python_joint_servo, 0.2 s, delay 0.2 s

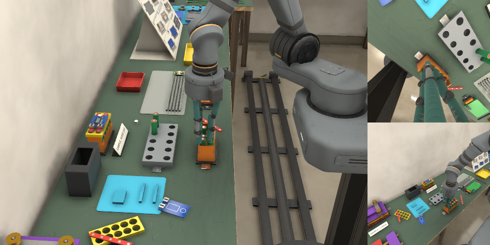R joints 47 -76 18 131 -9 37 -69, 406 18 85, 0 0 -100, 100 -2 0, 22. Torso joints 722. Base. Camera 388 1011 762, 6 -84 -54, -100 -7 0
arm.servo_j([0.819, -1.327, 0.316, 2.279, -0.163, 0.637, -1.211])
arm.gripper.move(0.022)
torso.move(0.722)
base.move(0.000, 0.000, 0.000)

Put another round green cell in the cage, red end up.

arm.servo_j([0.814, -1.315, 0.296, 2.267, -0.173, 0.674, -1.228])
arm.gripper.move(0.024)
